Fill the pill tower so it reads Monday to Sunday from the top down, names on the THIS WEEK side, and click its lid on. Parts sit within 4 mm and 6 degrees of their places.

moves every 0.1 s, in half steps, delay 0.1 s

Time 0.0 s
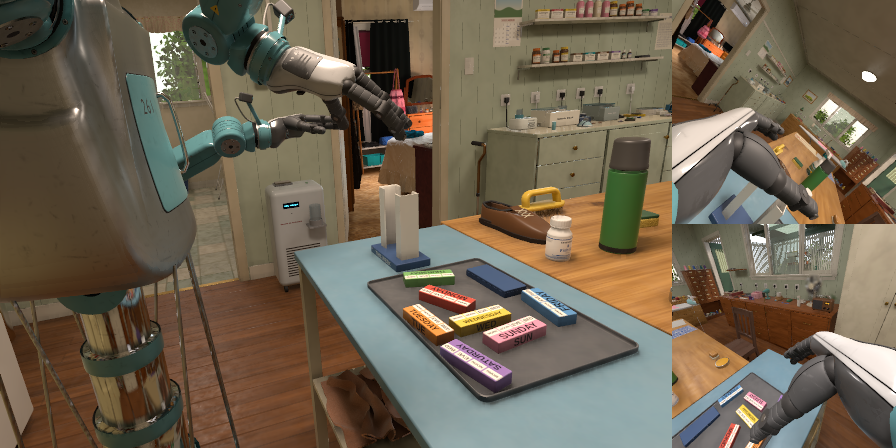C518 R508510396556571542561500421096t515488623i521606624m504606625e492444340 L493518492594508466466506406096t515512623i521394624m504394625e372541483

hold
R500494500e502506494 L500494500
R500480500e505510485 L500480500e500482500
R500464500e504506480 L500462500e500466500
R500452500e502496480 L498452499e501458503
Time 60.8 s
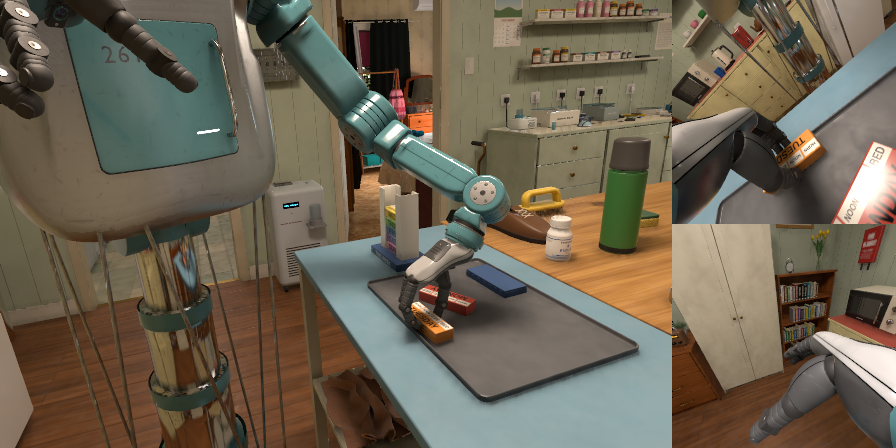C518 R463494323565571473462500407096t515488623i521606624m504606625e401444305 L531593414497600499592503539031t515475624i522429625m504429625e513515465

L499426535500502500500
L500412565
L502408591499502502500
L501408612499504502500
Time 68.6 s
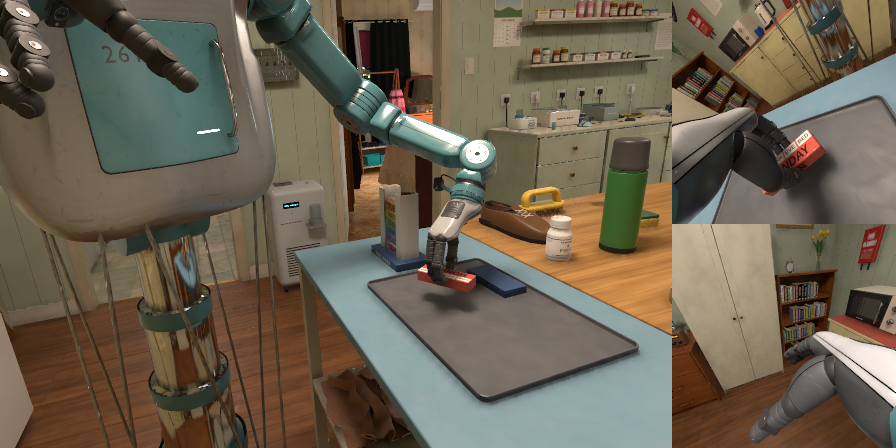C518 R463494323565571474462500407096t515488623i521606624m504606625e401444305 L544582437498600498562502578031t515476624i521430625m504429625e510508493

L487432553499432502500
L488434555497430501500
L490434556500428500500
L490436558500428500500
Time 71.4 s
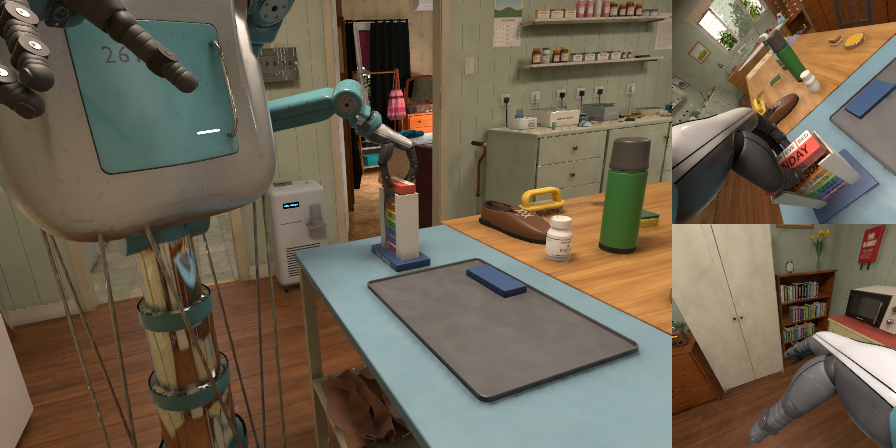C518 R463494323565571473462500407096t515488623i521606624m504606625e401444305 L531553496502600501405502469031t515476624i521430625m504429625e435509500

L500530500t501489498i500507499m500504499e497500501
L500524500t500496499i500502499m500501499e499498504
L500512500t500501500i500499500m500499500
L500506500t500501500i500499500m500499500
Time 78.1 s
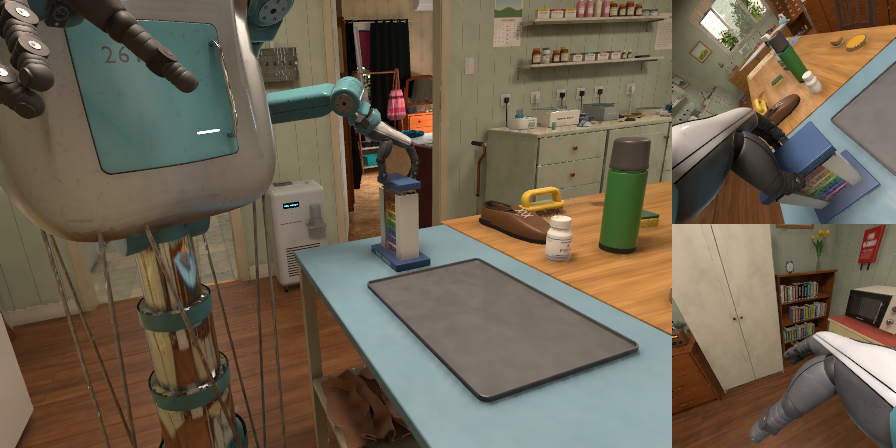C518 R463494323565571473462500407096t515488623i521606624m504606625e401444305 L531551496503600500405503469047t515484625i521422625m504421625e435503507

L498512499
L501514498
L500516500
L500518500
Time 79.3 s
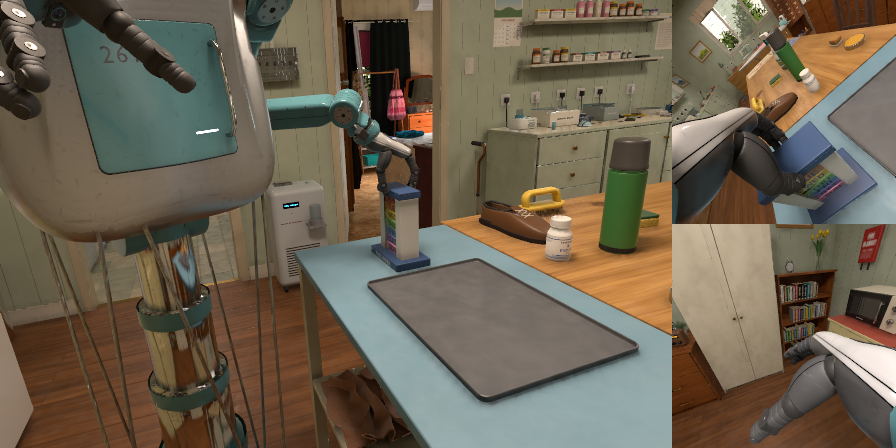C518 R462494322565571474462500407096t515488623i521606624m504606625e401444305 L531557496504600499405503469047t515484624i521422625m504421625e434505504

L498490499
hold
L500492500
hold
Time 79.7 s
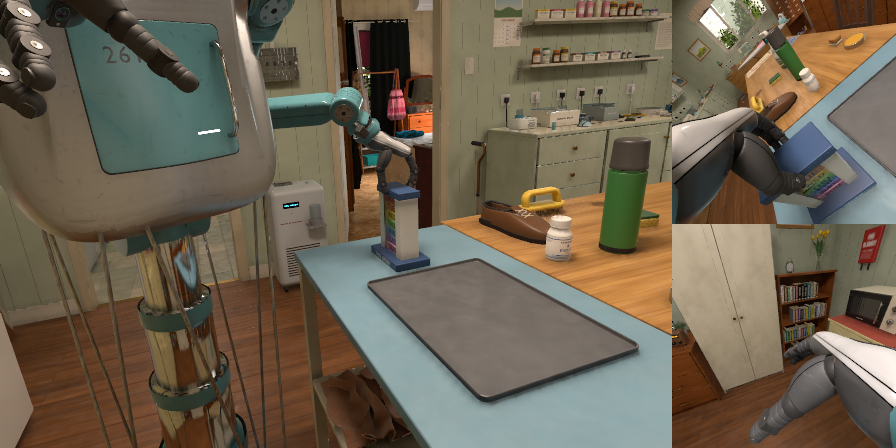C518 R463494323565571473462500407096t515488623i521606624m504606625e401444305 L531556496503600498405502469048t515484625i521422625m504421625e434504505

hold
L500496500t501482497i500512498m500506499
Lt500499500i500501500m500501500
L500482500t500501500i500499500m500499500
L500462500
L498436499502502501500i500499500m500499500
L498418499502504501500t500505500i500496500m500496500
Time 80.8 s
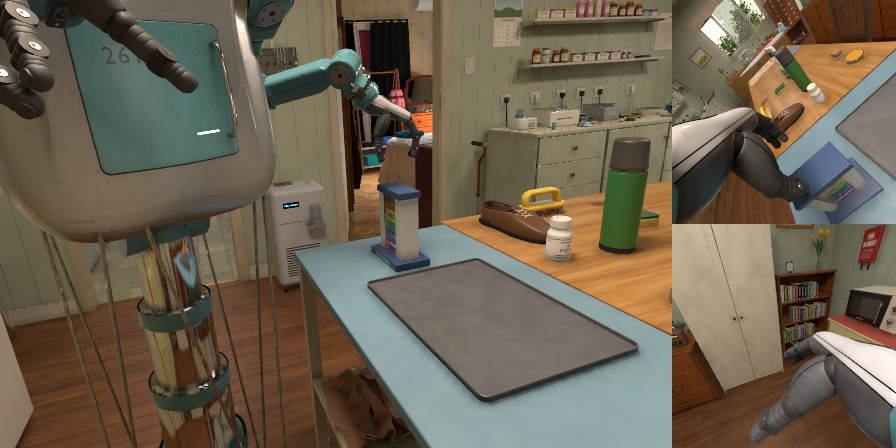C518 R463494323565571473462500407096t515488623i521606624m504606625e401444305 L531536496503600500404503472069t515494625i521411626m504410625e437497514

Lt500502500
Lm500501500
Lt500504500i500496500m500496500
L498498508501500498500t500510499i500491500m500491500
L494494519504502495500t500511498i500492499m500489500
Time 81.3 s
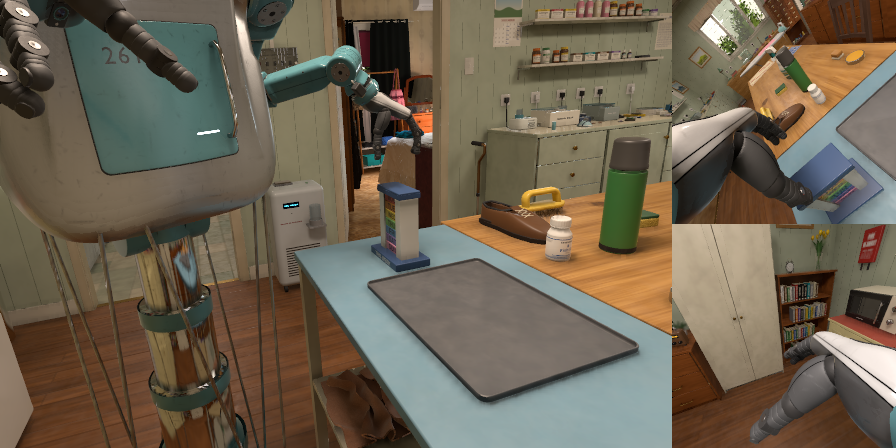C518 R463494323565571473462500407096t515488623i521606624m504606625e401444305 L531535497503600500404503472081t515501625i521405626m504405625e437496514

L490488537506502487500i500493499e456490479
L485482554506500481500e439478474
L480478569506500477500e433444487
L479476577506502475500e434444483
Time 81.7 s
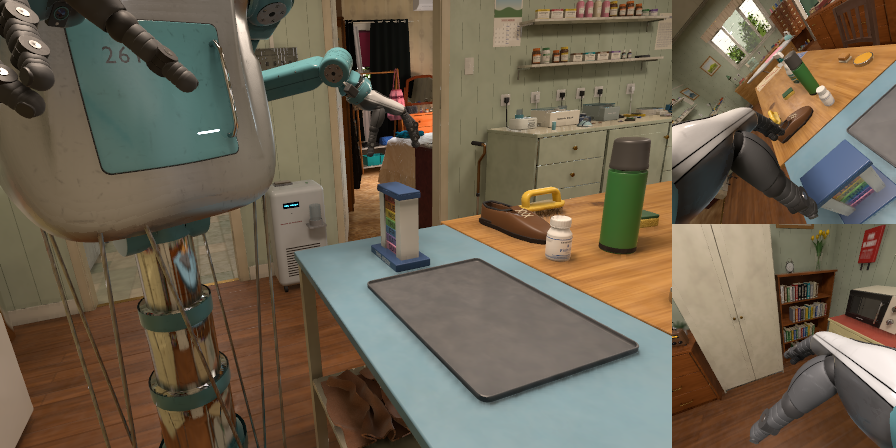C518 R463494323565571473462500407096t515488623i521606624m504606625e401444305 L529532504512599503405512473096t515512623i521396625m504394625e429493511

L480478573508502475500e445472467
L484480562507502479500e461494464
L488486542505502485500e476498475
L493492527503500490500e488500486
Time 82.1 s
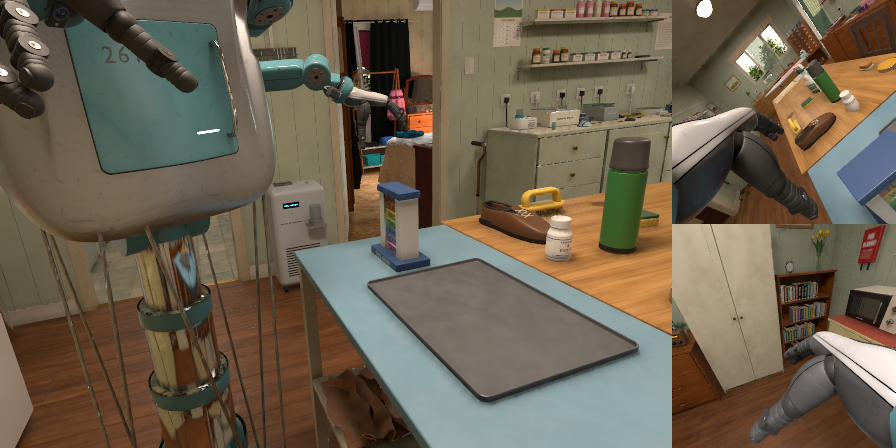C518 R463494323565571473462500407096t515488623i521606624m504606625e401444305 L526527520529596508408530475096t515512623i521394624m504394625e417485506

hold
L499500504
hold
hold
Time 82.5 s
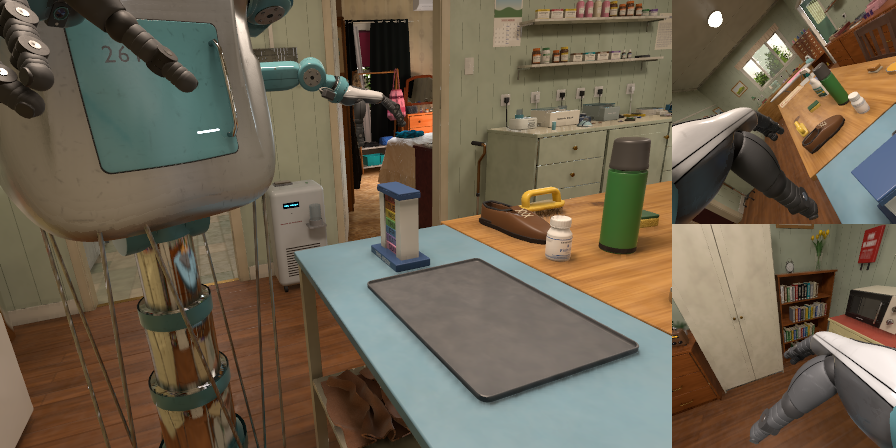C518 R463494323565571473462500407096t515488623i521606624m504606625e401444305 L525526523533594509409534476096t515512623i521394624m504394625e416485504

L501500498
hold
hold
hold
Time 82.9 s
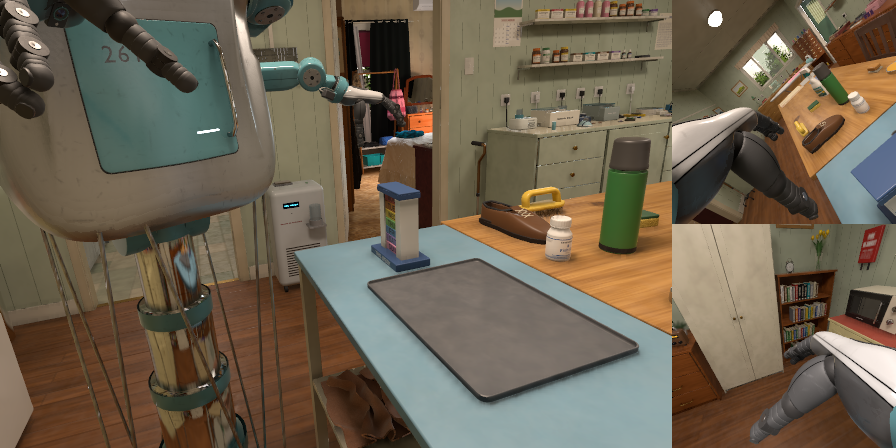C518 R463494323565571473462500407096t515488623i521606624m504606625e401444305 L525526523533594509409534476096t515512623i521394624m504394625e416485504

hold
hold
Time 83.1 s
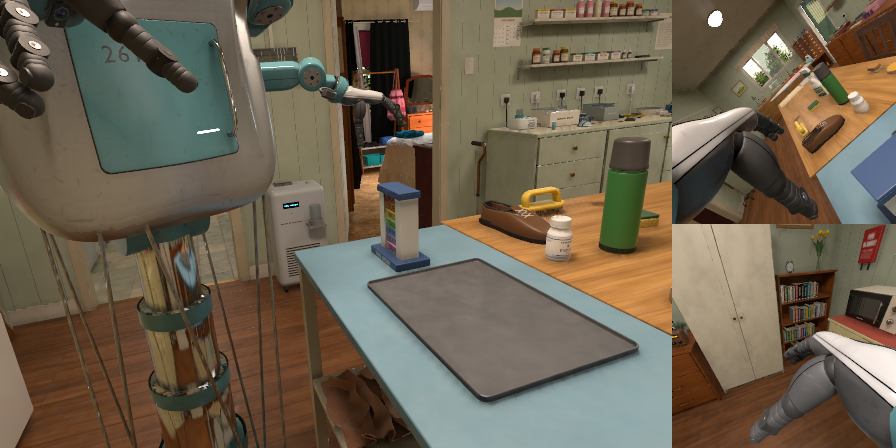C518 R463494323565571473462500407096t515488623i521606624m504606625e401444305 L525526523533594509409534476096t515512623i521394624m504394625e416485504

hold
hold
hold
hold
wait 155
done
